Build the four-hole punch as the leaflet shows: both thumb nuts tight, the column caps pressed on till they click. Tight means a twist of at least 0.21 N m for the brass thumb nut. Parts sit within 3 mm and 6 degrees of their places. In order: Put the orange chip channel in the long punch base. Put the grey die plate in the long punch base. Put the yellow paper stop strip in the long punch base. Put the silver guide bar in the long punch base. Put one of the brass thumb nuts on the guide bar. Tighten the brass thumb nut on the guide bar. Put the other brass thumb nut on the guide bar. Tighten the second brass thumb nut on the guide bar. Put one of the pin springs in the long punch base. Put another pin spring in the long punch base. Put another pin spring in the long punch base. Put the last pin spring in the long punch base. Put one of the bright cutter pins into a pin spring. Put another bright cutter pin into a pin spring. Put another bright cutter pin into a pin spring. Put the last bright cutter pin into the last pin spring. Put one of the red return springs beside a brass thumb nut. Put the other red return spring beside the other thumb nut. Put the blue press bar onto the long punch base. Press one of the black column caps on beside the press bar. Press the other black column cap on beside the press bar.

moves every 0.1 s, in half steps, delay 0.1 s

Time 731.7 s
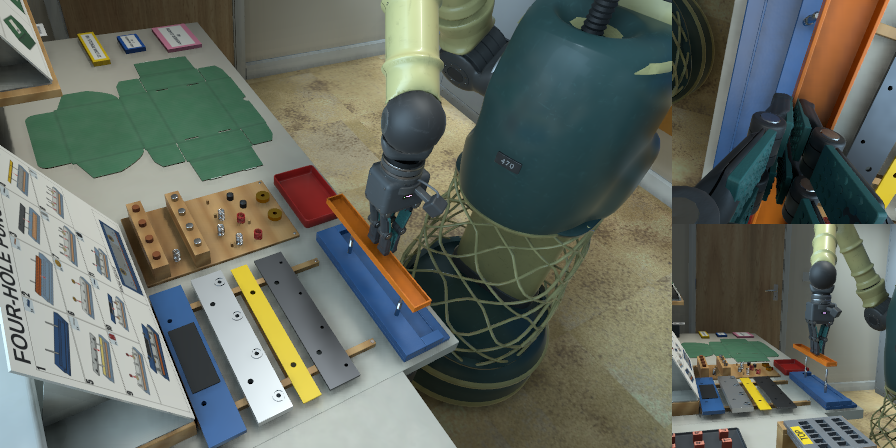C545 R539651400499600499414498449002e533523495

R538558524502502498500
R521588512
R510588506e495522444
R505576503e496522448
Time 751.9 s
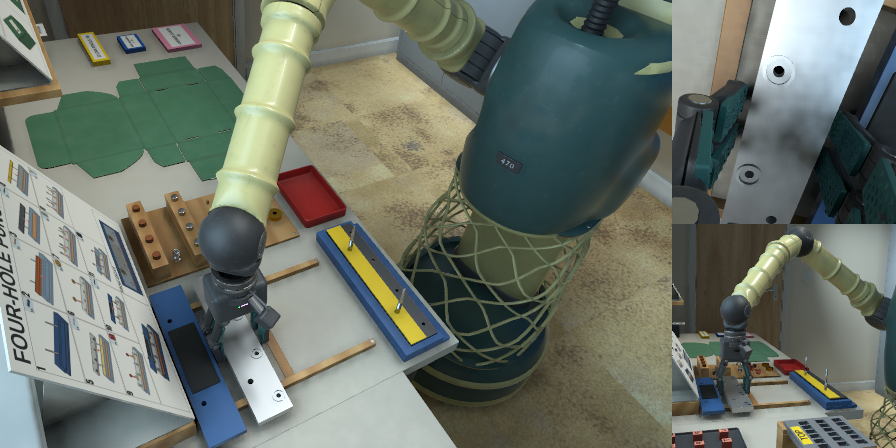C545 R479681366499600499414499450063e506563466

hold
hold
hold
R502496502
R512476508
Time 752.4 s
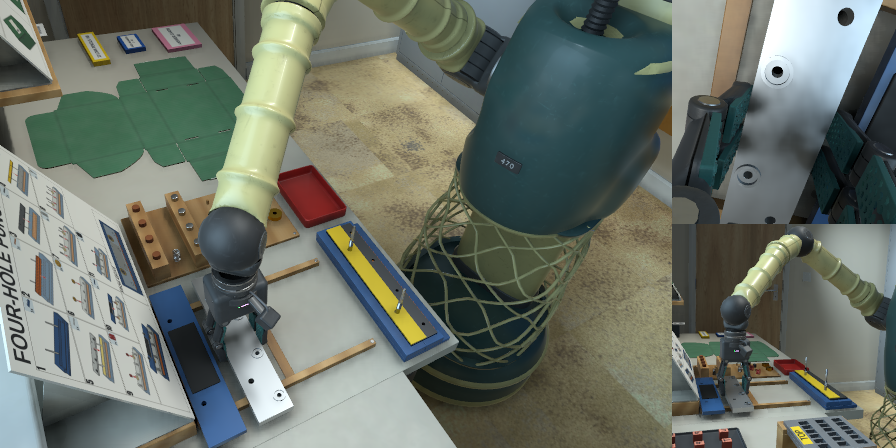C545 R479681366499600499414499450056e506563466

R524454515
R547442526e515450538
R566442538e522442542
R576452546
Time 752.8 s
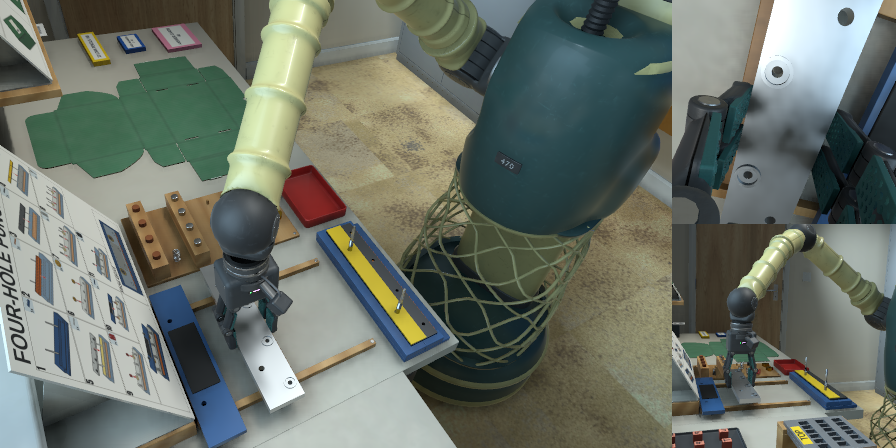C545 R485673369499600499414499450056e508556470

R581460547
R582464547
R582466547
R583466549
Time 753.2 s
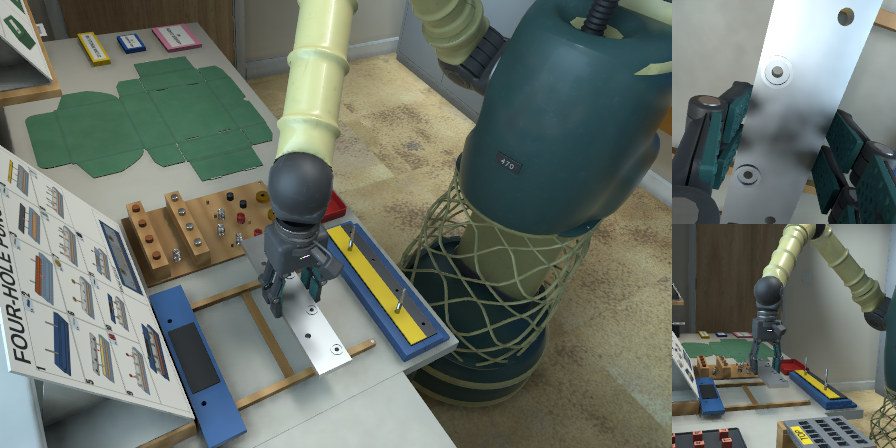C545 R502665379499600499414499449056e516543479

R582464547
R582464547e532456540
R582466547e532460540
R579472548e537462535
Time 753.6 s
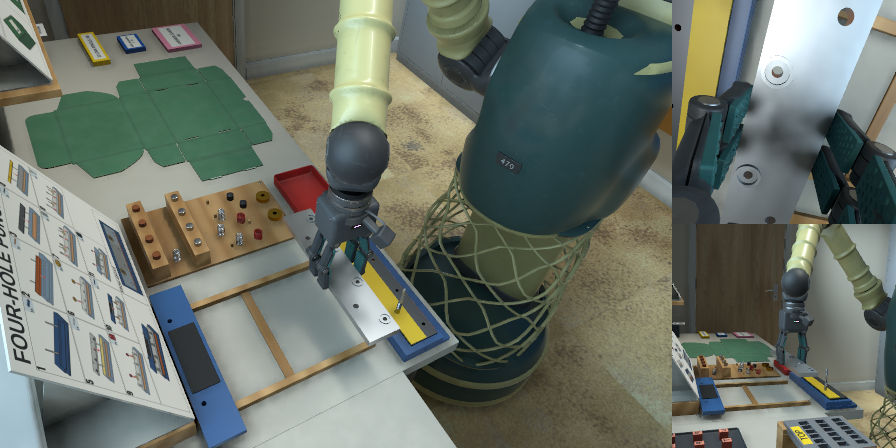C545 R520658389499600499414499449056e525532487

R578478544
R564494537
R545512527
R521512512
